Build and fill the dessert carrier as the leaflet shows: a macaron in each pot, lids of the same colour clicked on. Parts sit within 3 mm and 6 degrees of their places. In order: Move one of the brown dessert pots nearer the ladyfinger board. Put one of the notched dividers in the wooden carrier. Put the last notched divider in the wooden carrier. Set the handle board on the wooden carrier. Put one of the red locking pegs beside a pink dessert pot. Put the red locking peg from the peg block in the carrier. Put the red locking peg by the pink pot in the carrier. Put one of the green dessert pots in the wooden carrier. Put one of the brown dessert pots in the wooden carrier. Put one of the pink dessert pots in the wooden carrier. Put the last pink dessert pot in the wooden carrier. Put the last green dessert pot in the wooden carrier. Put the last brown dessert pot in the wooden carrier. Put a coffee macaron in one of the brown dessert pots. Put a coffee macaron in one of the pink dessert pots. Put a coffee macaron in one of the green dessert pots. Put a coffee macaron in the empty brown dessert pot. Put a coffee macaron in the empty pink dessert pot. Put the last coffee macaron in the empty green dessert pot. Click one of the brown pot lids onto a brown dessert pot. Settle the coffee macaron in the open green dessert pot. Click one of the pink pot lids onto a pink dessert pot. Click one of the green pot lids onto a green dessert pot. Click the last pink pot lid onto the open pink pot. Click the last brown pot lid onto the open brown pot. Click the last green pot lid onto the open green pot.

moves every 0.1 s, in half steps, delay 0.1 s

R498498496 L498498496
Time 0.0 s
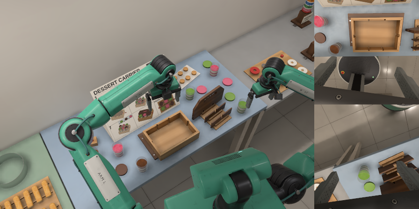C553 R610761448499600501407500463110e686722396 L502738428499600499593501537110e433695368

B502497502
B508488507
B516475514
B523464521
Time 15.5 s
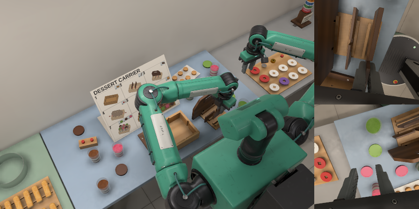C553 R603763497500600500409500459034e690717466 L570787456499600500569501427005e486717421

R426512468500554500500e449450529 L446420473499462498500
R429512469502560499500e448458530 L431440468500456500500
R434514471502562499500e447480535 L414462460498448501500
R436512470501564502500 L399476453498440501500
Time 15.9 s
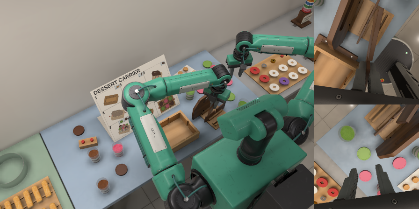C553 R587766491501600501400501501034e678709473 L556773449499600500589501454005e471708413

R437512472501562502500 L393490449500436500500e405478431
R436510470500562500500 L390496448500432500500e408480423
R433512469500562500500 L390500448499432498500e412486417
R431514470501562502500 L390502448499434498500e414492412
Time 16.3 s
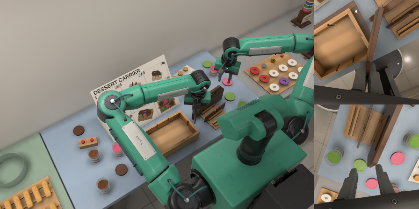C553 R571770484501600500414501551034e665702478 L529772437500600500600499508005e451703396

R429518469501558502500 L393514451498440501500e425502416
R431520470501550502500 L404528455498446501500e433512422
R444520475500536500500 L420548464500454500500e446524436
R463518483500520500500 L437564472501462502500e458534455
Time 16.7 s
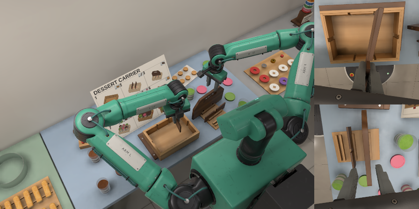C553 R558774479501600500435501576034e649697482 L510780429501600500589499545005e436705379

R483510490501510502500 L457582479501474502500e475542480
R496502495 L475588486500484500500e483546496
L489576494500492500500
L497554497
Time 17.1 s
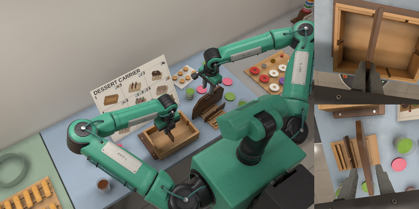C553 R557775478500600500437500578034e646696483 L505796427500600500584500554005e432714376

L499526498
L501508497
hold
hold
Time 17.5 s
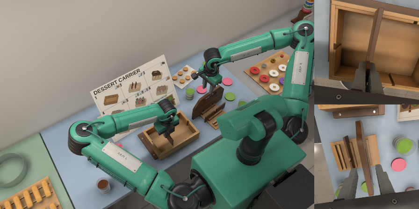C553 R557775478500600500437500578034e646696483 L505800427500600500584500554005e432717377

hold
hold
R501498497
hold
R501496497
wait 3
R503514497 L504502498
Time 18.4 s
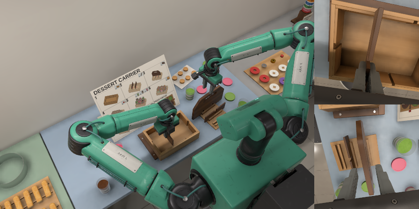C553 R557775478500600500437500578034e647696483 L505800427500600500584500554005e432717377

R507532497 L506506498
R511552500 L506510498
R512560504499500503500 L504514498
R510562504 L499522498
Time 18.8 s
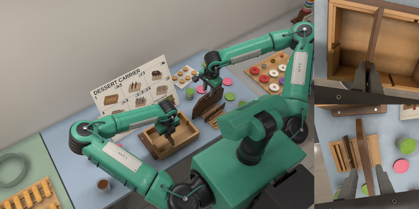C553 R559785479499600500437500578034e647701485 L506802426500600500584500554005e432718379

R511558506 L499532498
R509544505e501536513 L499542498
R505530502e500534511 L499544498
R504514498e500520506 L499538498
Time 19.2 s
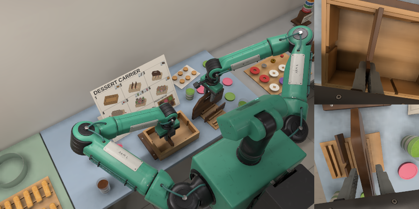C553 R560795480499600500437500578034e648709487 L506811427500600500584500554005e432723380

L501528497
hold
hold
L499502498
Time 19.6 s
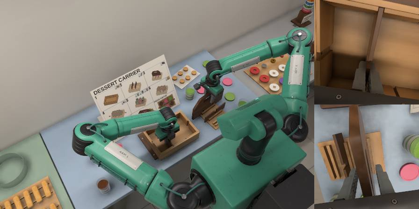C553 R561796480499600500437500578034e648709488 L506814426500600500584500554005e432725381

hold
R500498500500500500466 L499502498498500501521
hold
L501500497
hold
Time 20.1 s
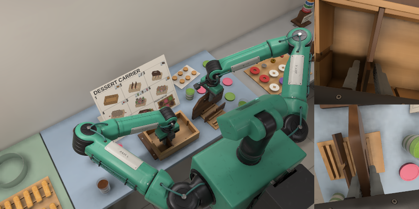C553 R561796480499600500437500578012e648709488 L506815426500600499584501554026e432725382

R500496496 L501494497
R500482496 L501478497
R498466501 L501458497
R494452511 L504442498e501464491
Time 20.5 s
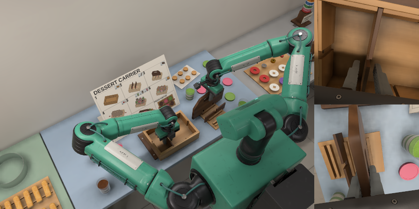C553 R561793480499600500437500578012e649708487 L506810426500600499584501554026e432723381

R488442524 L510434504e508460499
R479430548502504499500 L529440518500494500500e521466519
R467420568501506497500 L553452534500482500500e536474546
R461418579499508498500 L574466548500464500500e557480570
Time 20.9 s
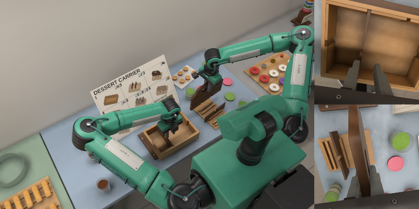C553 R556779490500600500439500579012e647703486 L512798431500600499581501559026e437715385

R459418584500510500500 L586474556500448500500
R464422580502510499500 L587482555502438499500
R467428572502508499500 L581488551502436499500
R472444553 L575492547502436499500
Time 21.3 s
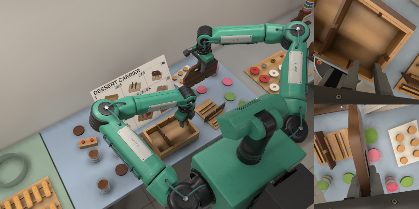C553 R548763508500600499444501583012e638699486 L530794443500600499549501587026e452712401

R480460536503502501500e470488500 L573492546502434499500e571490553
R490480517e482492499 L568492544500436500500
L569490543500436500500
R499496498500502500500 L570492545502436499500
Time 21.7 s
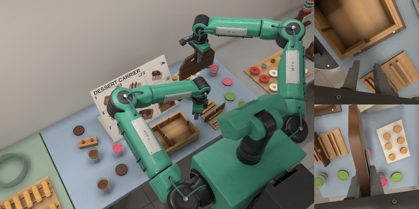C553 R546758513500600500445500584012e635697486 L545793453499600499502501600026e468710411

L573492546502436499500
R500496496500500500500 L579494550502436499500
L580498552502438499500
L579506550500446500500
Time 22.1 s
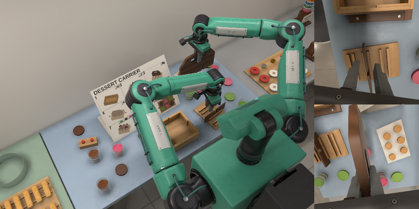C553 R546757513500600500446500584012e635697486 L562792464499600499456501590026e486710419

L571516547500456500500
L549526530502474499500
L526528515502488499500
L509516505
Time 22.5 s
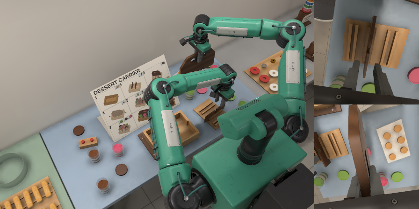C553 R546758513500600500446500584012e634697486 L574797472499600498437501578026e499715424

hold
hold
hold
L497518499
L496538500502500499500
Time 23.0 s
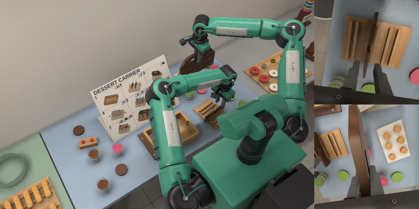C553 R546757513500600500446500584012e635697486 L574798472500600499437501578026e499716424

L496556500
L497562499
L498552496
L500536496e510516504
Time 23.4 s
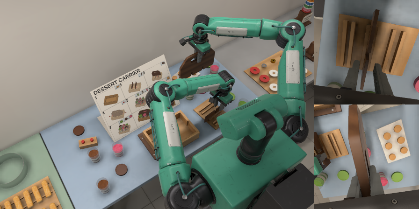C553 R546758513500600500446500584012e635697486 L573810473500600499437501578026e500723426

R498496496 L499518498e507506501
Le503506501
hold
hold
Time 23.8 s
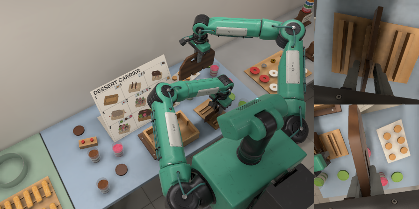C553 R546757513500600500446500584012e634697486 L573814473500600499437500578026e501724426

L498498496503500501474
hold
L501496497500500500500
hold
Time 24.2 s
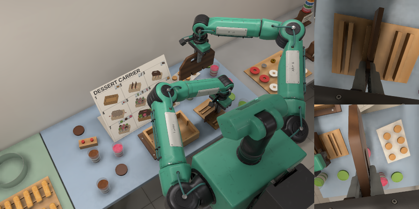C553 R546757513500600500446500584012e634697486 L573814473500600500437500578005e501723426

L499496498
L498484496
L498468496
L496454495
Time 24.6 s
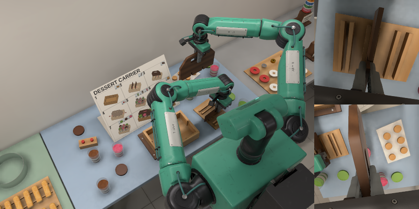C553 R546758513500600500446500584012e634697486 L573811473500600500437500578005e500722426

L490446491500498500500
L474440485500488500500
L456440477500478500500
L435448468500462500500
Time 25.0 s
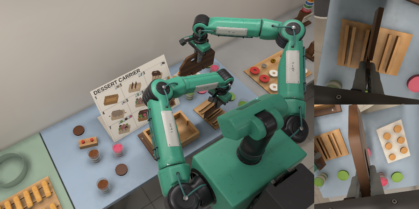C553 R546758513500600500446500584012e634697486 L568799470500600501431499572005e494713423

L422464463498448501500
L419478462498438501500
L424486462500436500500
L426492463500436500500
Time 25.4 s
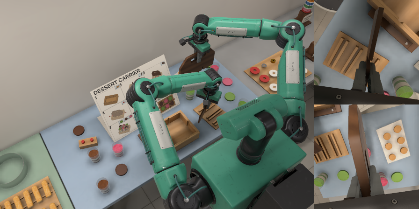C553 R545758513500600500446500584012e634697486 L549793462500600501405499531005e479704415

L426494463498438501500
L426496463498438501500e452470461
L427496465500438500500e453470459
L424498462500436500500e449474456
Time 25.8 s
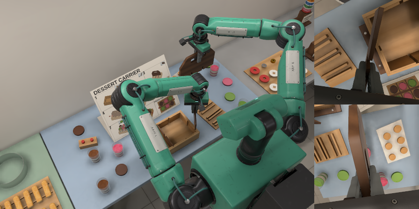C553 R546757513500600500446500584012e635697486 L534793454499600500401499485005e468697406

L419500460500436500500e448478452
L417510461498444501500e451484453
L425518464498456501500
L448526474500472500500
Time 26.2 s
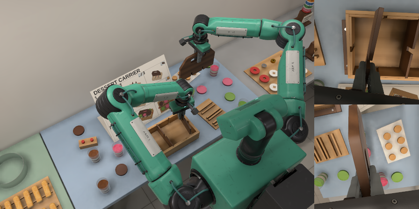C553 R545757513500600500446500584012e635697486 L517796447500600499414499449005e458693396

L470528484500488500500
L488518492
hold
hold
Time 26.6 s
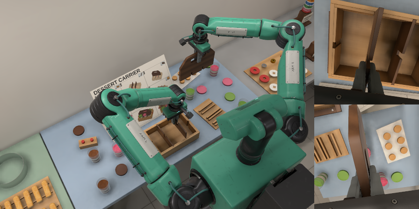C553 R546758513500600500446500584012e635697486 L515800446500600499416499446005e455694395

L499500498
L497504499
L497508499
L499514498
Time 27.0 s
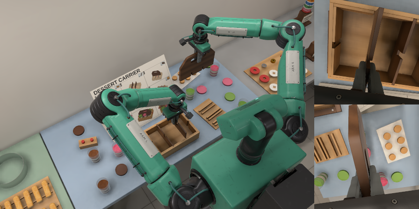C553 R546757513500600500446500584012e635697486 L515801446500600499415499447005e455695395

L499524498
L498532496
L498542496
L498546496
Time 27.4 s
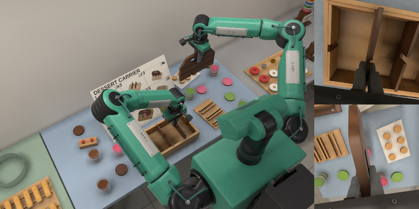C553 R546758513500600500446500584012e635697486 L515809446500600499416499446005e456699398

L498538496
L498526496
L499512498
hold
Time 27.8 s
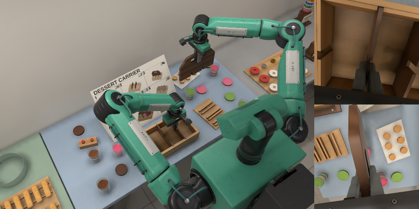C553 R546757513500600500446500584012e635697486 L514814446500600499416499446005e456703400

hold
L499498498500500500529
hold
hold
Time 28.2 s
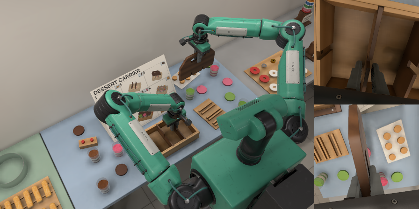C553 R546757513500600500446500584012e635697486 L514814446500600499416499446034e456703400

hold
L500494496
L500476496
L498452496
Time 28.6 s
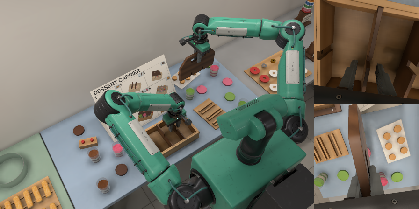C553 R546758513500600500446500584012e635697486 L514812446500600499416499446034e456702400

L494428496e493460473
R500498494 L487416495
R491502478 L466416490497496499500
R481508458 L440424486494490496500
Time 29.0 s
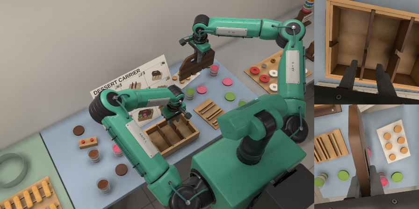C553 R545758512500600500446500584012e634697486 L511796445500600498416499445034e453693391

R467514429 L413436482491484493500
R458520409e467490498 L392448479487478490500
R453524396e458488498 L384460476484472487500
R451526391e450490499 L382468475482470483500
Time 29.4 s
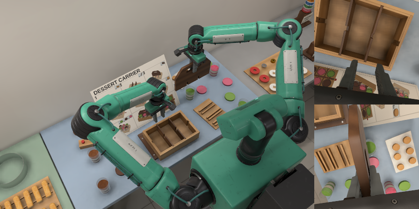C553 R537763494500600500446500584012e629695486 L490784441508599490426499433034e439693374

R450526389498500501500e441492498 L382472477483468481500
R450528389e436490496 L382472477483464481500
R450526389e428492493 L384472476483464479500
R450526389e422492489 L385470478485462478500
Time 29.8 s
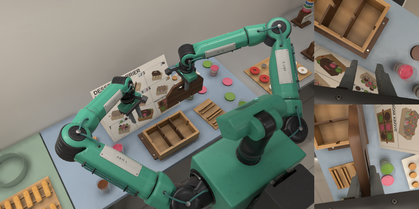C553 R524770468500600500446500584012e615692484 L461778436530594482448500414034e429699359

R450528389499500503500e419494486 L383470479488462475500
R453528390e415496483 L384468481489462474500e471550460
R456528397e414500479 L387470482490464476500e474552469
R460528408e417504478 L387472482492464475500e482542483
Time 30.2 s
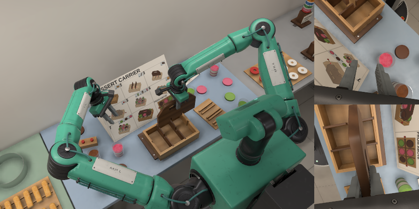C553 R514777445499600499446500584012e597691480 L436772432551585486474500403034e423708349

R472526432e437506483 L390478485495468476500
R484522457e459510491 L398490488496472480500
R494512481e479508496 L416512489498476484500
L432532493499480487500
